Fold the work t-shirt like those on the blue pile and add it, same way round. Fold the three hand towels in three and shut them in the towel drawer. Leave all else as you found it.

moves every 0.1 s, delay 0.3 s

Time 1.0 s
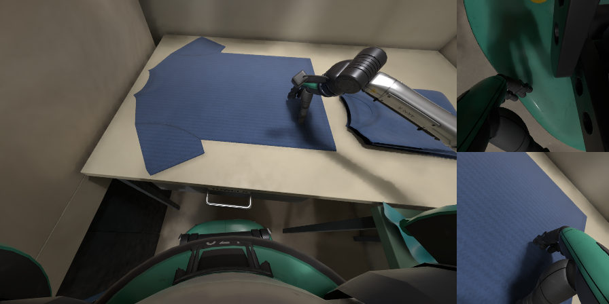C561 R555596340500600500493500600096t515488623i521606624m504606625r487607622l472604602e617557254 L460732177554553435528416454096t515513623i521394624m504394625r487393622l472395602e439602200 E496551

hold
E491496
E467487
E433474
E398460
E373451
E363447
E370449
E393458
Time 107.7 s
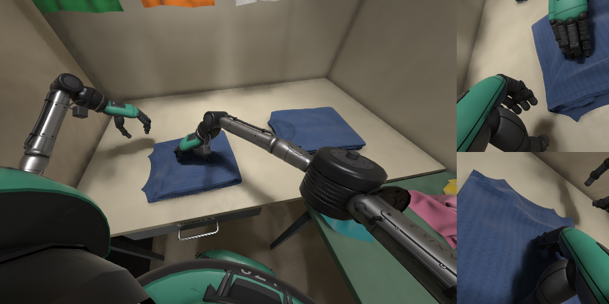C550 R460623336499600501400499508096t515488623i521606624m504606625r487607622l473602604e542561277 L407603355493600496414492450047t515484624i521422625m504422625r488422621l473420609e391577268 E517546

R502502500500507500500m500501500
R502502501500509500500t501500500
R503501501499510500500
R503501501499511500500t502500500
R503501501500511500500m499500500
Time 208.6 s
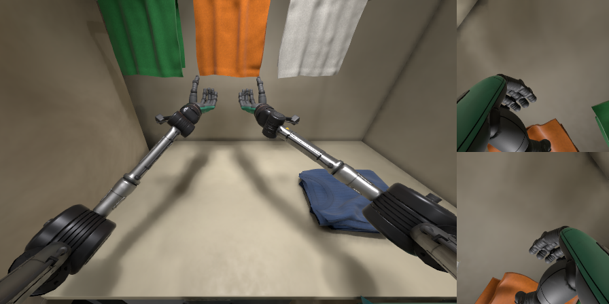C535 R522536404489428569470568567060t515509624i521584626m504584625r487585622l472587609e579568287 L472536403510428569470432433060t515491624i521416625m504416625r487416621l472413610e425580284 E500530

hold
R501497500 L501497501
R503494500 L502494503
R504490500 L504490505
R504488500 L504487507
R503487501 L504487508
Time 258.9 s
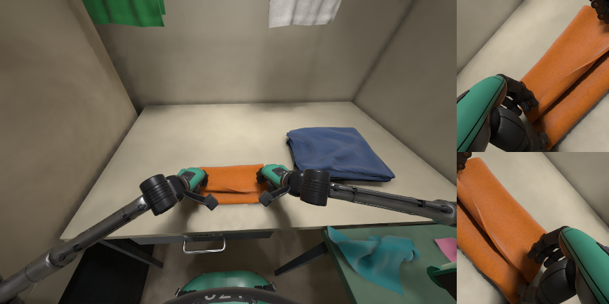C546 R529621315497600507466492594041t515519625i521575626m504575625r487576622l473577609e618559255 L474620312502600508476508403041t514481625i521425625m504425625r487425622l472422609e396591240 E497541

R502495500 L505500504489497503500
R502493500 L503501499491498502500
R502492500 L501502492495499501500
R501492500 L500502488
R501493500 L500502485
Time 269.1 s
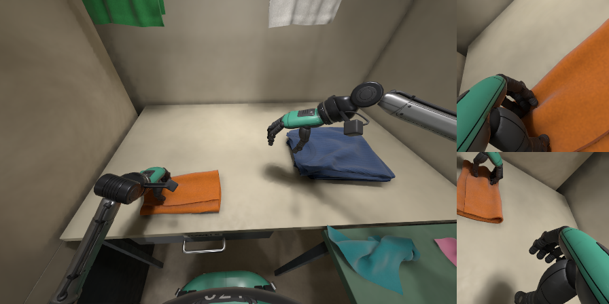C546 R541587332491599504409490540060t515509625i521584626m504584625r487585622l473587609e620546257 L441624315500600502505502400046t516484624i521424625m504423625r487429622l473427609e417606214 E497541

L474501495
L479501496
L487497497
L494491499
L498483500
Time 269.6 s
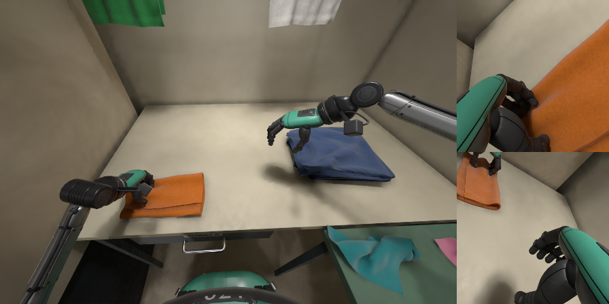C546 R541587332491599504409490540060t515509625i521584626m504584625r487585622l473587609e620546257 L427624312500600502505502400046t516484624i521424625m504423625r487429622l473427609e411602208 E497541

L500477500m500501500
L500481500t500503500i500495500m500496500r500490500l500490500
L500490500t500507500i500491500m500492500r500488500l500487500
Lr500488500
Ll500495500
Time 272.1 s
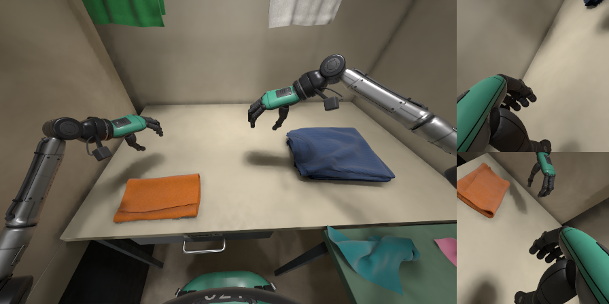C546 R527580350486598517401485502060t515509625i521584626m504584625r487585622l473587609e605551278 L430594348508593536433531433061t515491624i521415625m504415625r487415622l473413610e398592242 E497541

R495496504511492496500 L506491509506515512500
R496496503511492496500 L506491509506515512500
R496496503510492496500 L506491509506515511500
R495496503510492496500 L505492508506515511500
R495496504510492495500 L505492508506515511500
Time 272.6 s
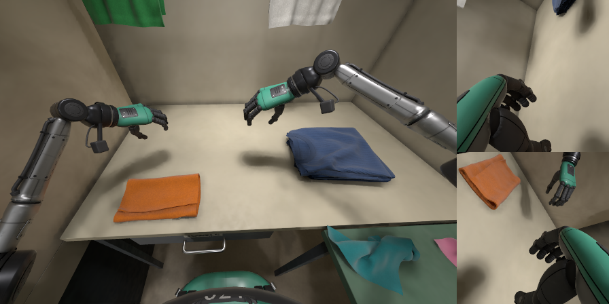C546 R524578353489594533401493485060t515509625i521584626m504584625r487585622l473587609e603550280 L432589354499589545412521457061t515491624i521415625m504415625r487415622l473413610e397587251 E497541

R495496504511492495500 L504491508506515511500
R495496504511492496500 L504491508506515512500
R495496504511492496500 L504490508506514512500
R494496504510492496500 L503491508506514511500
R494496505510492496500 L502490509506515511500
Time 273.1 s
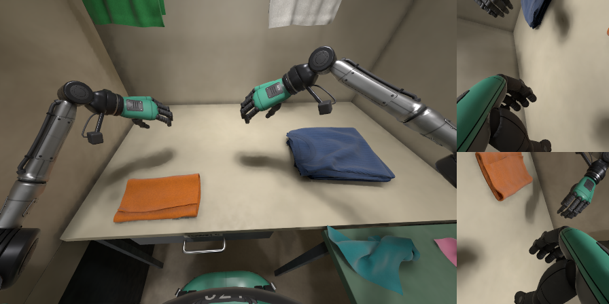C546 R522576356490587548404505471060t515509625i521584626m504584625r487585622l473587609e602549281 L435585359496583555401505484061t515491624i521415625m504415625r487415622l473413610e397581259 E497541

R493495505510492496500 L502490509506515511500
R493494506511492495500 L501489510507514511500
R492494507512492495500 L500488510508513512500
R492494508514493495500 L500487510510510512500
R491493508516494495500 L500488511512506511500
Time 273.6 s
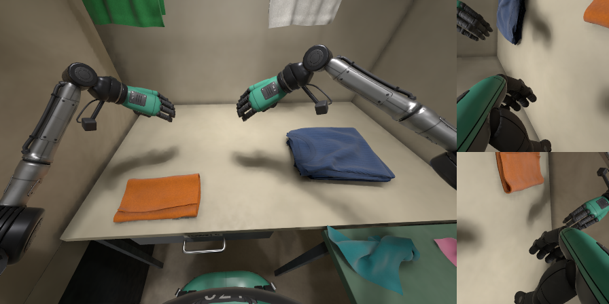C546 R519574359488577562410518460060t515509625i521584626m504584625r487585622l473587609e601549282 L436580364495576565402485510061t515491624i521415625m504415625r487415622l473413610e398575266 E497541

R489492508517494494500 L500487511514503511500
R488491509517494493500e496496504 L500486510515503511500
R487490511518494493500e495495505 L500485511515503511500
R486489513518494494500e495496505 L500486512515503511500
R486488513518494494500 L500485512515503511500
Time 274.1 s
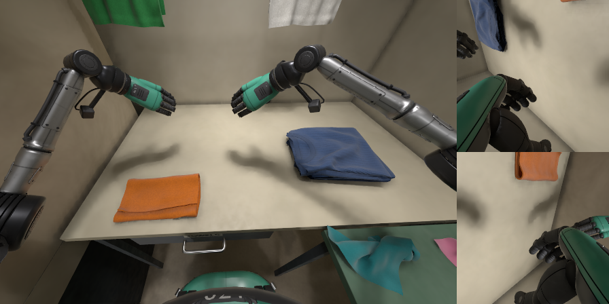C546 R514570364486560578418537456060t515509625i521584626m504584625r487585622l473587609e599549284 L436573370492561579409462520061t515491624i521415625m504415625r487415622l473413610e399571270 E497541

R486488513518495494500 L500485511515503511500
R485487514518495494500 L500484511515503511500
R485487514518494493500 L499485512515503511500
R485487515518494493500 L499484512516503511500
R486487515518494494500 L499484512516503511500
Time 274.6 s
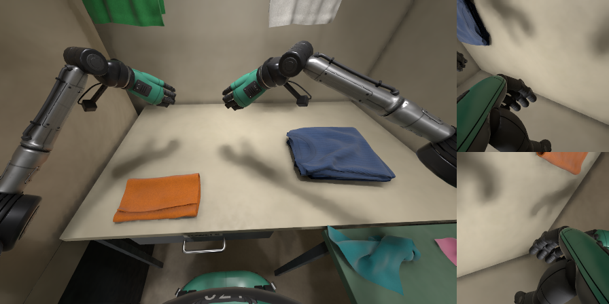C547 R507563371482535592428559464060t515509625i521584626m504584625r487585622l473587609e596547287 L436564376487536592420441511061t515491624i521415625m504415625r487415622l473413610e398570269 E497541

R486487515518494494500 L499485512515503511500
R487487514518494494500 L499485513514503511500
R487488514518496494500 L499486513514501511500
R488488515518499495500 L499486512515498511500
R487488515518501496500 L499486512516496511500
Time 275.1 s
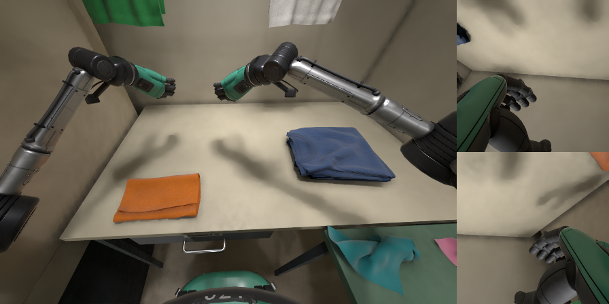C546 R499555379475507597439576479060t515509625i521584626m504584625r487585622l473587609e591547290 L435556383488507599434425497061t515491624i521415625m504415625r487415622l473413610e397569269 E497541

R487488514518502497500 L498486513515494512500
R487489514518502498500 L497487513515494511500
R488489515518502498500 L497486513515494511500
R488488515519502498500 L495487512515494511500
R488487515519502497500 L495486512515494512500
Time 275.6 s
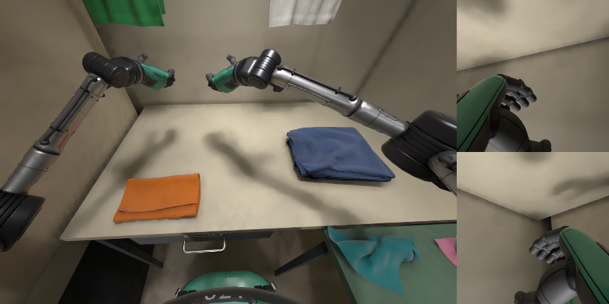C546 R492548387472478594446584503060t515509625i521584626m504584625r487585622l473587609e584549293 L434547390485479597451417474061t515491624i521415625m504415625r487415622l473413610e399570271 E497541

R488487516519502497500 L494486513515494512500
R488487516518502497500 L493486514515493511500
R488488516518502498500 L492486514515493511500e519509506
R489487516518502498500 L492487513515494511500
R491490514516502498500 L493488510513495510500
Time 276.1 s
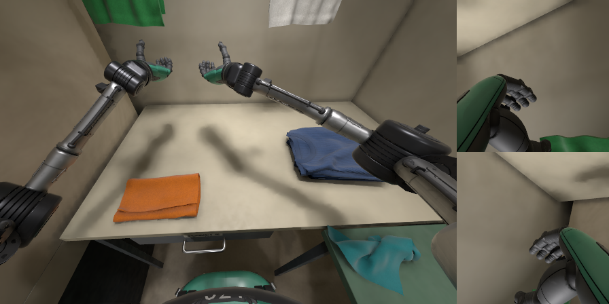C546 R486540394473450582450580533060t515509625i521584626m504584625r487585622l473587609e574555295 L432539397483451585473419448061t515491624i521415625m504415625r487415622l473413610e404572273 E497541

R493493510512502498500 L494491508510496507500
R496496505 L497494504505498504500
R499498502502501500500 L499498501502499502500
hold
hold
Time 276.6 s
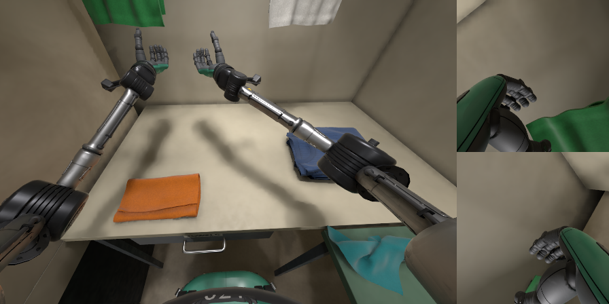C546 R480534401473430566455569556060t515509625i521584626m504585625r487585622l473587609e560563296 L428532402486430570492431428061t515491624i521415625m504415625r487415622l473413610e413576276 E497541

L500499500
Le507504500
Le515510500
Le520513500
Le521513500
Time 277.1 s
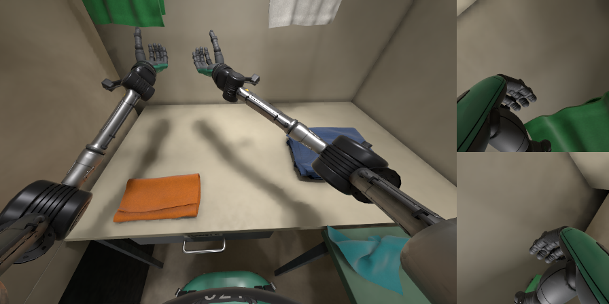C546 R480533402474428565455568557060t515509625i521584626m504585625r487585622l473587609e558564296 L428532403487428568494432427061t515491624i521415625m504415625r487415622l473413610e414576277 E497541

Le519510500
hold
hold
hold
hold
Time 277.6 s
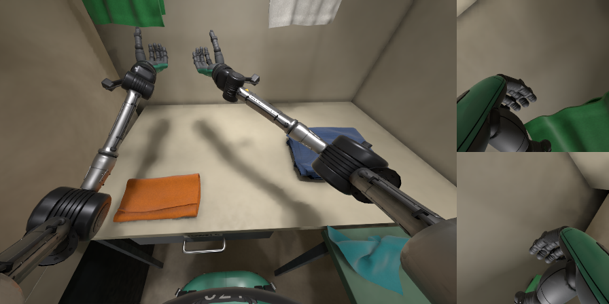C546 R480533402474428565455568557060t515509625i521584626m504585625r487585622l473587609e558564296 L428532403487428569494432427061t515491624i521415625m504415625r487415622l473413610e422581277 E497541

E505495
E520478
E539457
E549446
E540455
hold
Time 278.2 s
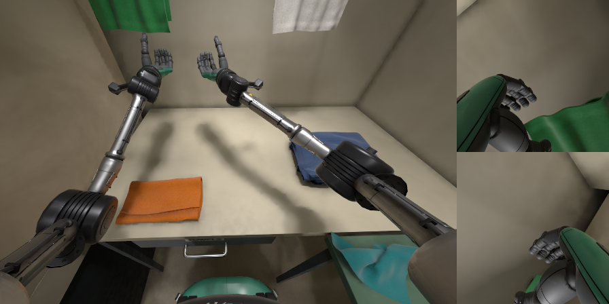C544 R486534402476428566457568559060t515509625i521584626m504585625r487585622l473587609e561565293 L435533405490428569491432428061t515491624i521415625m504415625r487415622l473413610e425583279 E499539

hold
hold
hold
hold
hold
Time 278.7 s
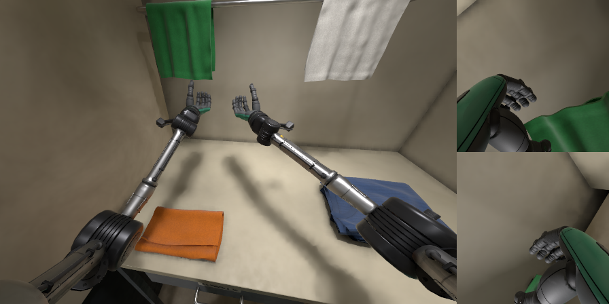C534 R515539401487428569467568565060t515509625i521584626m504585625r487585622l473587609e571570281 L465537412501428570479432430061t515491624i521415625m504415625r487415622l473413610e435587289 E509529

hold
B503507503
B508520510
B514535518
B517544523
B518546523
L497501501 B515538519
B510524512
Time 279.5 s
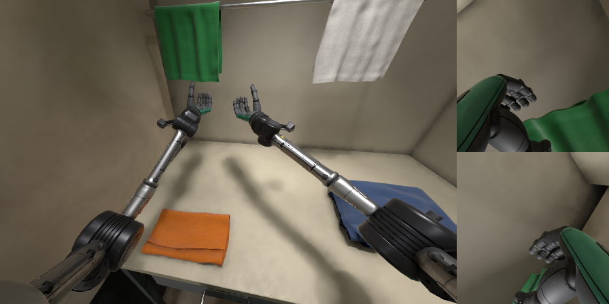C533 R515539401488428568467568565060t515509625i521584626m504584625r487585622l473587609e569570282 L465536412501428569480432430061t515491624i521415625m504415625r487415622l473413610e433587291 E509529

hold
hold
hold
hold
hold
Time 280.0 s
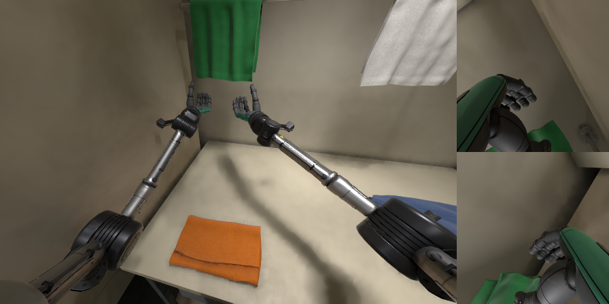C534 R515539400487429569468569565060t515509625i521584626m504585625r487585622l473587609e572570280 L465538412501428570479432430061t515491624i521415625m504415625r487415622l473413610e436587289 E509529

R497500501
hold
hold
hold
hold
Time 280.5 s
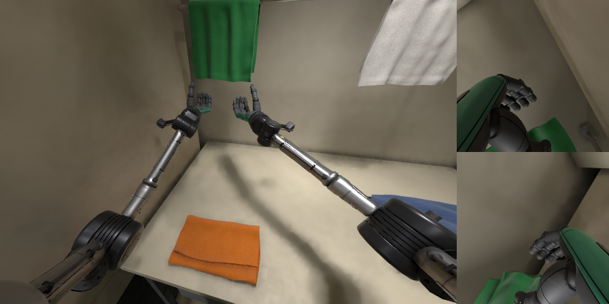C534 R515539400487429569468569565060t515509625i521584626m504585625r487585622l473587609e572570281 L465538412501428570479432430061t515491624i521415625m504415625r487415622l473413610e435587289 E509529

R498497504 L499497504
R499493507 L501493507
R500488510 L503488510
R500485513 L504485513
R498483515 L503484515
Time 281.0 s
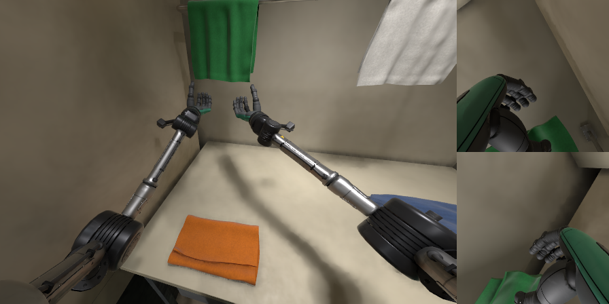C534 R515539401487428569468569565060t515509625i521584626m504585625r487585622l473587609e571569281 L465537412501428570479432430061t515491624i521415625m504415625r487415622l473413610e435587290 E509529

R498484515 L503484515
R498484515 L503484515
R499485515 L503484514
R499487512 L502487511
R500491508 L502491508
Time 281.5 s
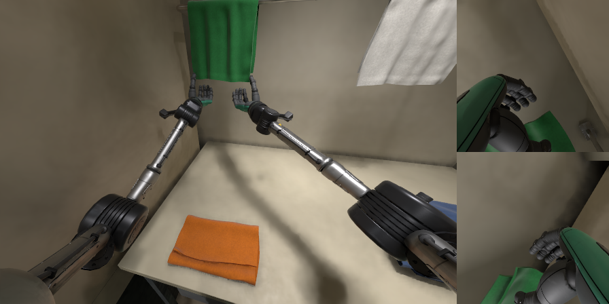C534 R514532408487428568468568565060t515509625i521584626m504585625r487585622l473587609e565562285 L466530419501428569480432430061t515491624i521415625m504415625r487415622l473413610e438579295 E509529

R500494504 L501495504
R500498501500499500500
L500499500
hold
hold
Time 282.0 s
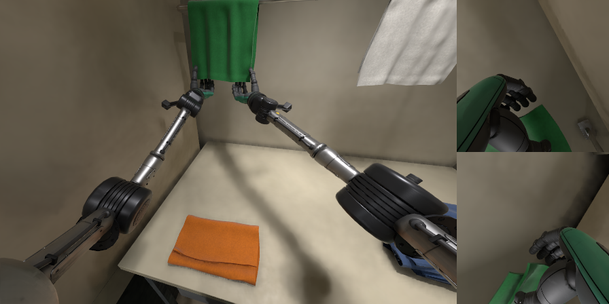C534 R514526413487428569468568565060t515509625i521584626m504585625r487585622l473587609e559555287 L467525425501428570479432430061t515491624i521415625m504415625r487415622l473413610e441571299 E509529

Rt500502500i500498500m500497500r500497500l500498500 Lt500495500i500503500m500503500r500503500l500501500
Rt500505500i500495500m500495500r500495500l500496500 Lt500493500i500505500m500505500r500505500l500503500
R500499500m500495500r500495500l500496500 Li500505500r500505500l500503500
Rt500504500i500495500m500495500r500495500l500496500 Lt500495500i500505500m500505500r500505500l499503499
Rt500504500i500495500m500495500r500495500l500496500 Lt500496500i500505500m500505500r500505500l499503499
Rt500504500i500495500m500495500r500495500l500496500 Li500505500m500505500r500505500l500504500
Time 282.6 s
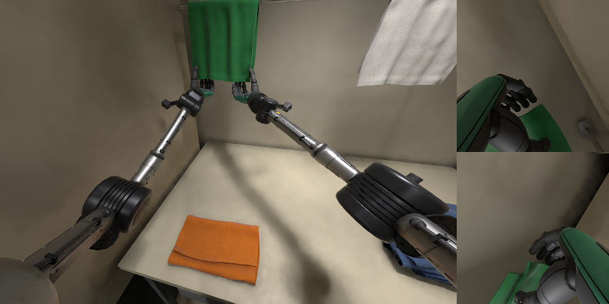C534 R514526413486428568467568565056t515511625i521582626m504582625r487582622l473584609e559555287 L467524425501428570479432430055t515487624i521418625m504418625r487417622l473415610e441571299 E509529

Rt500504500i500495500m500495500r500495500l500496500 Lt500497500i500505500m500505500r500505500l500506500
Rt500504500i500494500m500495500r500495500l500496500 Lt500497500i500505500m500505500r500505500l500506500
Rt500504500i500494500m500495500r500495500l500496500 Lt500497500i500505500m500505500r500506500l500505500
Rt500505500i500494500m500495500r500495500l499496500 Lt500497500i500505500m500505500r500506500l500505500
Rt500505500i500494500m500495500r500495500l499496500 Lt500497500i500505500m500504500r500506500l500505500
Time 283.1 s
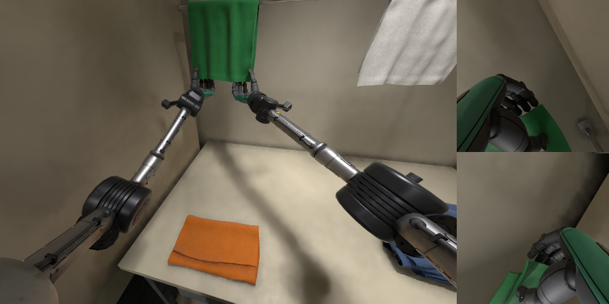C534 R514526413486428568467568565042t515517625i521574626m504574625r487575622l473578609e559555287 L467524425501428570479432430041t515482624i521426625m504426625r487425622l473421609e441571299 E509529

Rt500505500i500494500m500495500r500495500l500496500 Lt499497500i500505500m500505500r500506500l500505500
Rt500505500i500494500m500495500r500495500l500495500 Lt499497500i500505500m500505500r500506500l500505500
Rt500506500i500494500m500495500r500495500l500495500 Lt500497500i500505500m500505500r500506500l500505500
Rt500506500i500494500m500495500r500495500l500495500 Lt500496500i500505500m500505500r500506500l500505500
Rt500506500i500494500m500495500r500495500l500494500 Li500505500m500505500r500506500l500505500
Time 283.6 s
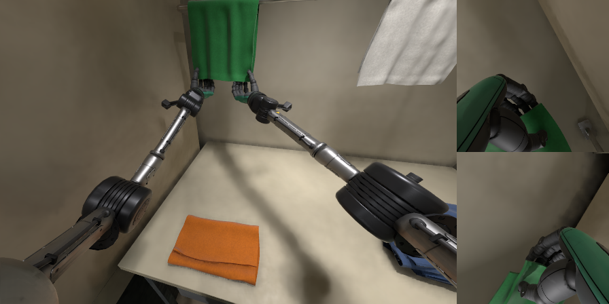C534 R514526413486428568467568565026t515524625i521565626m504566625r487567622l472572609e559555287 L467524425501428570479432430029t515477624i521434625m504433625r487434622l473430609e441571299 E509529

Rt499506500i500494500m500495500r500494500l500494500 Lt500496500i500506500m500505500r500506500l500505500
Rt499506500i500494500m500495500r500494500l500494500 Lt500496500i500506500m500505500r500506500l500505500
Rt500506500i500493500m500494500r500494500l500494500 Lt500496500i500506500m500505500r500506500l500505500
Rt500506500i500493499m500494500r500494500l500494500 Lt500496500i500506499m500505500r500506500l500505500
Rt500507499i500494498m500494499r500494500l500494500 Lt500496500i500506499m500505500r500505499l500505500
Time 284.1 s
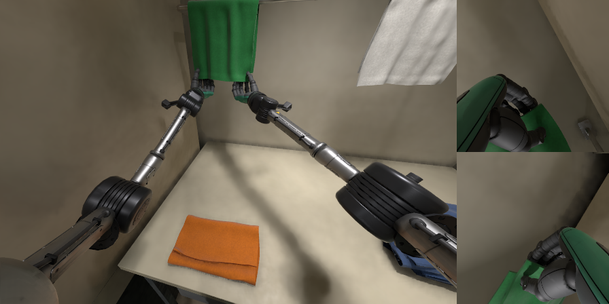C534 R514526413486428568467568565009t515533625i521556626m504558626r487559622l472563609e559555287 L467524425501428570479432430016t515472624i521442626m504441625r487444622l473438609e441571299 E509529

Rt500509499m500494499r500494500l500494500 Lt500495500i500505499m500505500l500505500
Rt501511497i499494498m500498499l500493500 Lt500495500i500504499m500505500l500505500
Rt503523491i498487495m501495497 Lt500495500m500505500l500505500
Rt505534484i497481492m501491495 Lt500494500l500504500
Rt505537482i497479491m501490495 Lt500493499
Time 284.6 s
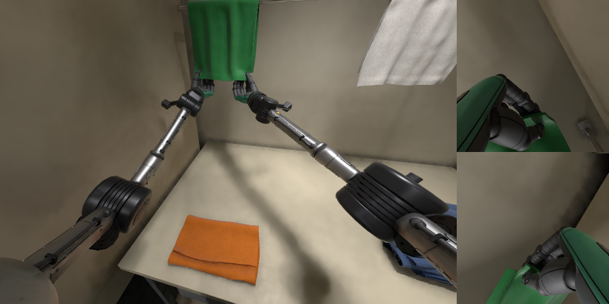C534 R514526413486428568467568565000t514536626i522551626m504551626r487549622l472554610e559555287 L467524425501428570479432430002t515467624i521450625m504449625r487452621l472446609e441571299 E509529

Lt501491497i499503499m500503498
Lt502479492i498510496m501507496
Lt504468486i498517493m501510495
Lt504465483i498518491m501510494
hold
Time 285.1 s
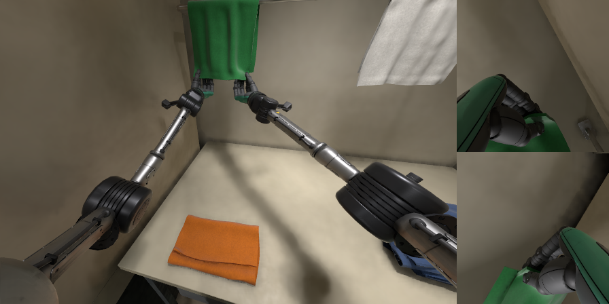C534 R514526413486428568467568565000t514538625i521550626m504550625r487547622l472549610e559555287 L467524425501428570479432430000t515465625i521450625m504452626r487452621l472451609e441571299 E509529

hold
hold
Lt505467484
hold
hold
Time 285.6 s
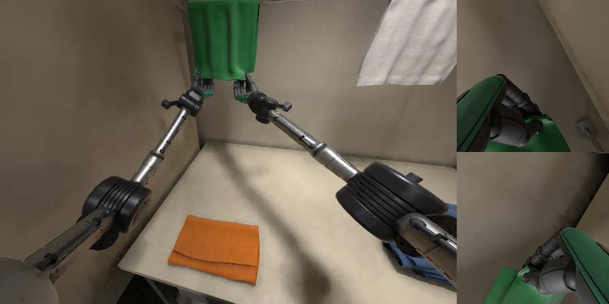C534 R514526413486428568467568565000t514539625i521551626m504550625r487547622l472549610e559555287 L467524425501428570479432430000t514462624i521450625m503453626r487452621l472451609e441571299 E509529

hold
B497498499
B490493496
B479486493
B468479489
B460473486
B455470485
B454469485
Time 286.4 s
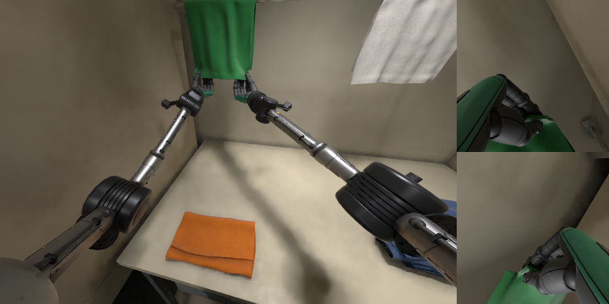C534 R514527413486429569467569565000t514539625i521551626m504550625r487547622l472549610e559554287 L467526425501429570479431430000t515462624i521450625m503453626r487452621l472451609e440570299 E509529

B457471485
B463475487
B471481490
B482488494
hold
